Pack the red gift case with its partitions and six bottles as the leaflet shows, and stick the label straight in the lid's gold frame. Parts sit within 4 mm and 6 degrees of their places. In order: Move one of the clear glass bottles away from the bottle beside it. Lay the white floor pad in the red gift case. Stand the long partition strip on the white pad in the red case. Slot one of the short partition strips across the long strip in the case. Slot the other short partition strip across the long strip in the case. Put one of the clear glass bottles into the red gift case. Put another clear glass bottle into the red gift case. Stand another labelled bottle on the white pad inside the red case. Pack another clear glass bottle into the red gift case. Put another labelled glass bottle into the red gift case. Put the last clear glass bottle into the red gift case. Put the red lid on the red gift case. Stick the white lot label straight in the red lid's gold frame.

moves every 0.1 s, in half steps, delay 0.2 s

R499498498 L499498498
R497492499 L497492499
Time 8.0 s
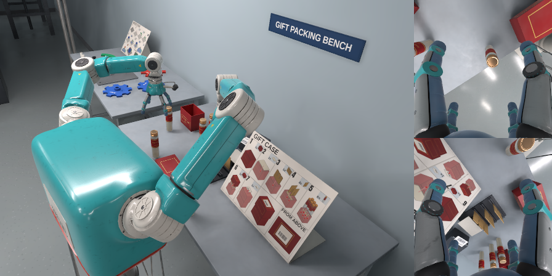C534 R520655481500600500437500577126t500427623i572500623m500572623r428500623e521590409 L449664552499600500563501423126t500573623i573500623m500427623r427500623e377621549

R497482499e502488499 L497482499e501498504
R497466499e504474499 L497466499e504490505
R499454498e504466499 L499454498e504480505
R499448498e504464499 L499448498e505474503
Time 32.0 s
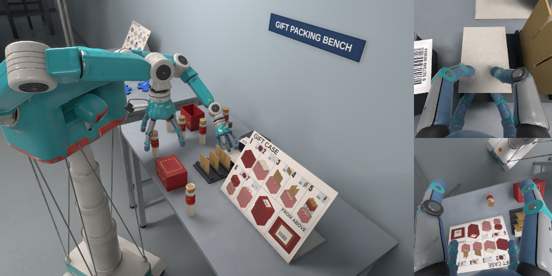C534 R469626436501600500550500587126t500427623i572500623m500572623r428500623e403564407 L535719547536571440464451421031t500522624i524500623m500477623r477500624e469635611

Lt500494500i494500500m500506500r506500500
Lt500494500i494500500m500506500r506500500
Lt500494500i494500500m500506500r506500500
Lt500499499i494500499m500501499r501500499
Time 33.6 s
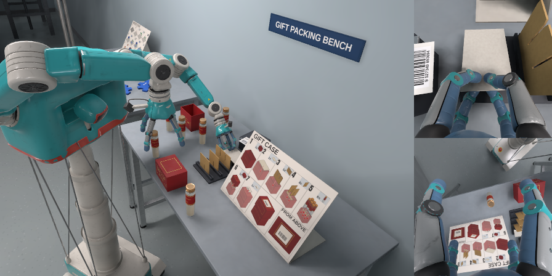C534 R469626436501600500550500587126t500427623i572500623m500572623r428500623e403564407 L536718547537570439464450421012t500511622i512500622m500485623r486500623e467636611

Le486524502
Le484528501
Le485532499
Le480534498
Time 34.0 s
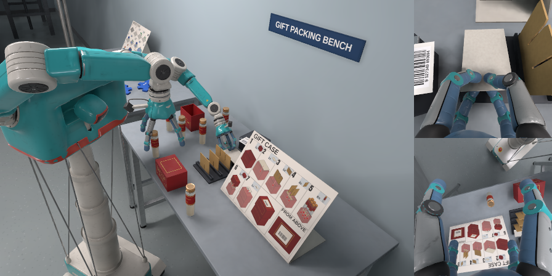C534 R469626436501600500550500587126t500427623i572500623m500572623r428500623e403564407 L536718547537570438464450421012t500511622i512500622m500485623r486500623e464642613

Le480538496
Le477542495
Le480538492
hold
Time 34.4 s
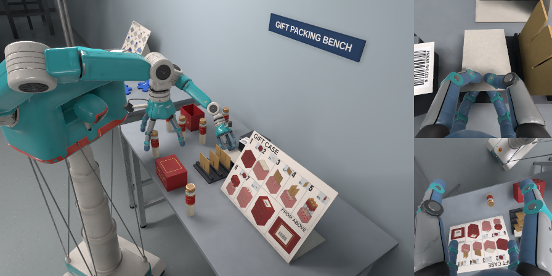C534 R469626436500600500550500587126t500427623i572500623m500572623r428500623e403564407 L536718547537570438464449421012t500511622i512500622m500486623r486500623e459650612

hold
hold
L496486501
L496464501
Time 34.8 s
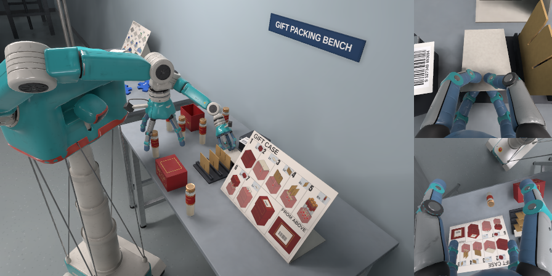C534 R469626436501600500550500587126t500427623i572500623m500572623r428500623e403564407 L536718547537570438464449421012t500511622i512500622m500486623r486500623e457652612

L497452503
L497444503
L498440501
L498438501i486500492m500516491r517500491
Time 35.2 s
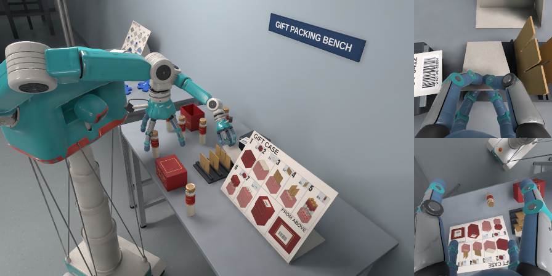C534 R469626436500600500550500587126t500427623i572500623m500572623r428500623e403564407 L535710547536571439465450421005t500508621i510500621m500489622r489500622e458647615

L498436501500502500500
L497434503
L495428516
L488428535503500501500
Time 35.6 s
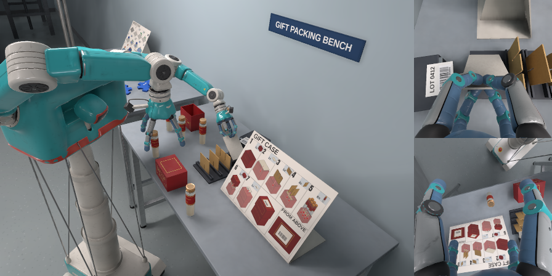C534 R469626436500600500550500587126t500427623i572500623m500572623r428500623e403564407 L535697547536571439464450421004t500508621i508500620m500490621r490500621e459638619

L482442561503500503500
L478462581503500503500
L473476597503502503500
L467484605505502503500i488501492m500514491r515501491e444470535
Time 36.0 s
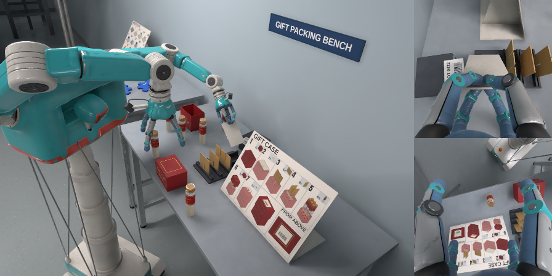C534 R469626436500600500550500587126t500427623i572500623m500572623r428500623e403564407 L532684560535573441466452420004t500508621i508500620m500490621r491500622e453623627

L461488605505500503500
L457490600503500503500
L451490600505500503500
L446492598505500503500
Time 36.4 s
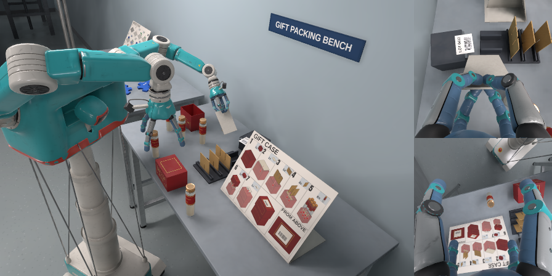C534 R469626437500600500550500587126t500427623i572500623m500572623r428500623e403565407 L526681581534575443466453418004t500508621i508500620m500491621r491500622e444619632

L441490595505500503500
L435490591505500503500i488501492m500513492r514501491e430494519
L429490586505502503500i488501492r514501491e431508514
L424490584503502503500t500490494i488501493r514501492e421536509
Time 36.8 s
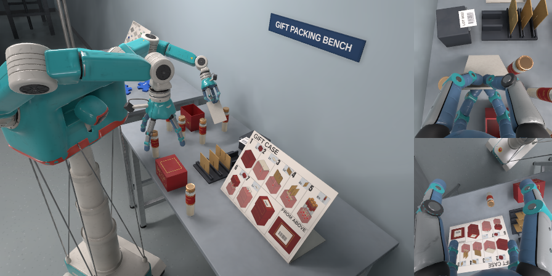C534 R469626436500600500550500587126t500427623i572500623m500572623r428500623e403564407 L512679605532578446467456416004t500508621i508500620m500490621r491500621e425617639

L419492581503500503500i488501493r514502492e417556502
L416490578505500503500i488502493r514502492e420562494
L419490568505500503500i488502493r514502492e429560488
L427492560503500503500i488502493r514502492e444552484
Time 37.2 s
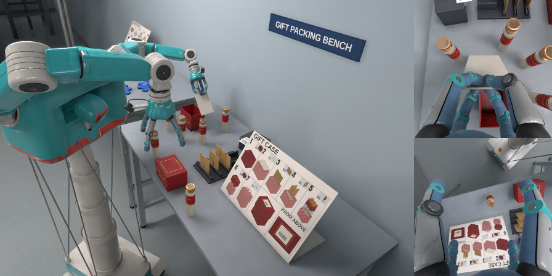C534 R469626436500600500550500587126t500427623i572500623m500572623r428500623e403564407 L497678621531580448467458416004t500508621i508500620m500490621r491500621e412624640

L443494544503500503500i488502493m501513493r514502492e465532488
L463496529503500503500i488502493r514502492e479518492
L482496514i488502493r514502492e492510496
Li488502492r514502491
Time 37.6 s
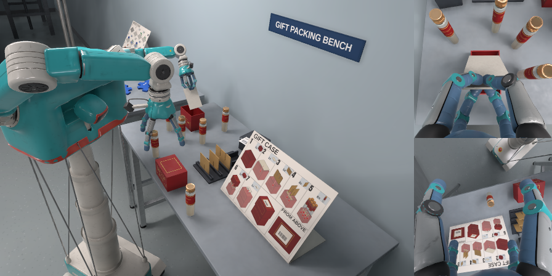C534 R469626437501600500550500587126t500427623i572500623m500572623r428500623e403564407 L482676633529582450468459414004t500508621i508500620m500490621r491500621e398635637

Li488502492r514502492
Li488502492r514502492
Lt500490493i488502492r514502492
Li488502492r514502492
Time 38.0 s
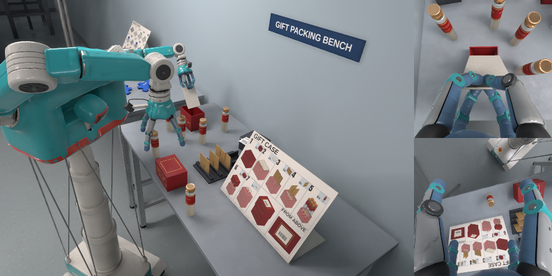C534 R469626436501600500550500587126t500427623i572500623m500572623r428500623e403564407 L481676634529582451468459414004t500508621i508500620m500490621r491500621e398636637

L506502492503500501500i488503492r514503492
L518508477506500506500i488503492m501513493r514503492
L524516469509500510500i488503492m501513493r514503492
L524528469509500510500i488503492m501513493r514503492
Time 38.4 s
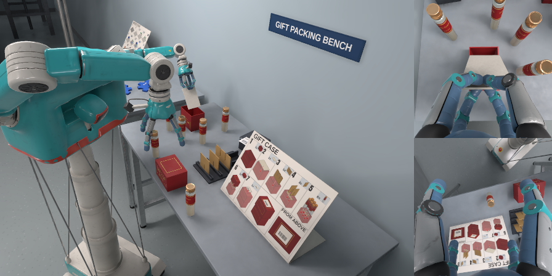C534 R469626437501600500550500587126t500427623i572500623m500572623r428500623e403564407 L482677632528583452469460414004t500508621i508500620m500490621r491500621e398636637

L518544477506500506500i488503492m501513493r514503492
L507562489i488503492m501513493r514503492
L501572497i488503492m501513493r514503492
L500574500i488503492m501513493r514503492
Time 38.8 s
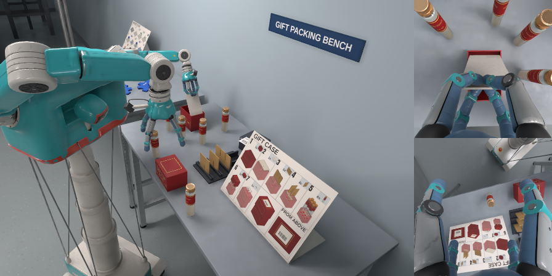C534 R469626436501600500550500587126t500427623i572500623m500572623r428500623e403564407 L487688626523587457471464412004t500508621i508500620m500490621r491500621e404637637

L500564500i488503492m501513493r514503492
L501548497i487503492m501513493r514503492
L503534495i487503492m501513493r514503492
L503526495i487503492m501513493r514503492
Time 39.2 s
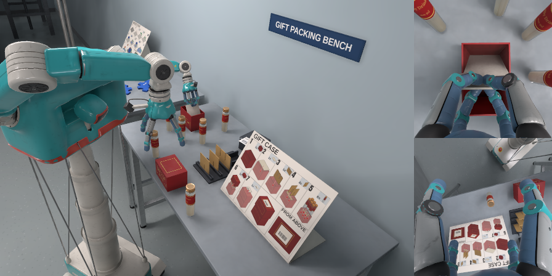C534 R469626436501600500550500587126t500427623i572500623m500572623r428500623e403564407 L487702626523587456471463412004t500508621i508500620m500490621r491500621e405644635

L501518496t500489493i487503492m501513493r514503492
Li487503492m501513493r514503492
L500500500500498500500i487503492m501513493r514503492
Li487503492m501513493r514503492
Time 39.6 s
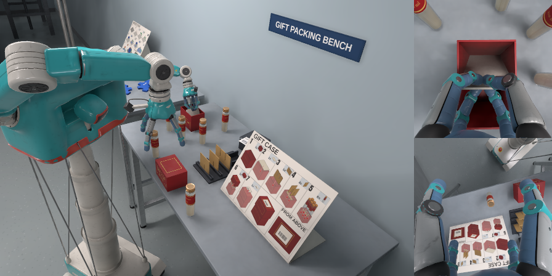C534 R469626436501600500550500587126t500427623i572500623m500572623r428500623e403564407 L488706625523587456470463412004t500508621i508500620m500490621r490500621e406646634

Li487503492m501513493r514503492
Lt500493496i492502495m501508496r508502496
Lt500499499i499500499m500501499r502500499
Lt500501500i501500500m500499500r499500500
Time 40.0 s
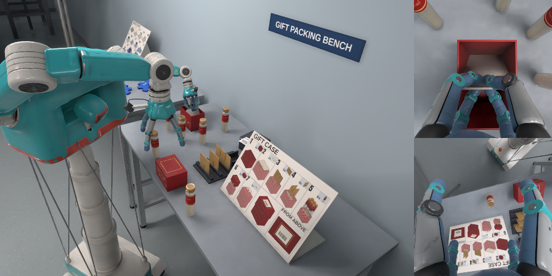C534 R469626436501600500550500587126t500427623i572500623m500572623r428500623e403564407 L488706625523587457471463411004t500508621i508500620m500490622r490500621e406646634

Lt500502500i503500500m500498500r498500500
Lt500503500i504500500m500497500r497500500
Lm500497500
Lt500502500r498500500
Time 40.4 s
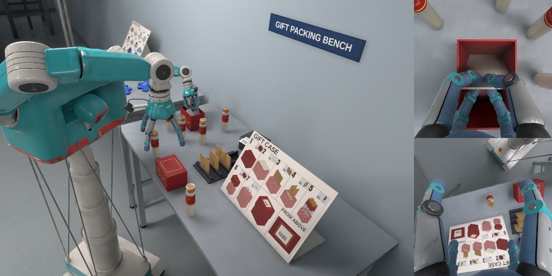C534 R469626436501600500550500587126t500427623i572500623m500572623r428500623e403564407 L488706625523587457471463411009t500510621i511500620m500488622r488500622e406646634

Lt500502500m500498500
Lt500504501i502500502m500498501r498500501
Lt500504501i503500502m500497501r497500501
Lt500504501i503500502r497500501
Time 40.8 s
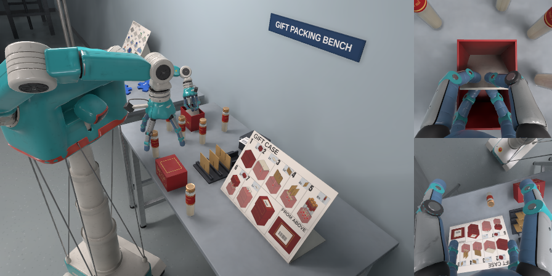C534 R469626436501600500550500587126t500427623i572500623m500572623r428500623e403564407 L488706625523587457471464411015t500514621i514500621m500485622r486500622e406646634

Lt500502501i503500501
hold
L497490503
L491474511t500501500
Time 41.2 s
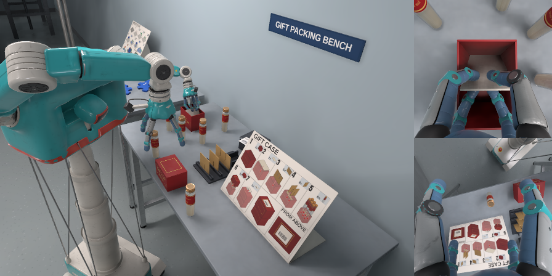C534 R469626436501600500550500587126t500427623i572500623m500572623r428500623e403564407 L488706625523587457471463411021t500517623i517500623m500483623r483500623e406646634

L487460519
L486450521
L489448516
L492450509
